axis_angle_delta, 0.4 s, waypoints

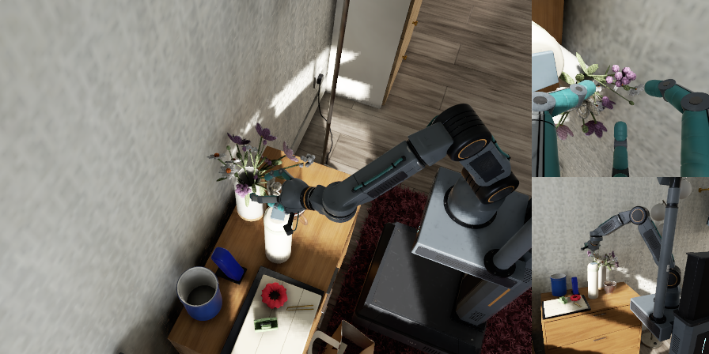R 623 320 393, 83 -10 -55, 53 -17 83, 66, tips 0 -41 146, 35 20 147, -35 21 147. Camera 336 931 1611, 22 -46 -86, -92 -40 -2

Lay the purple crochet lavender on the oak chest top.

position: 7.2 -0.7 -4.7; rotation: 0.72 0.64 -0.28 0.1; gripper: 6.7; thumb: 0.0 0.0 0.0; index: 0.0 0.0 0.0; middle: 0.0 0.0 0.0
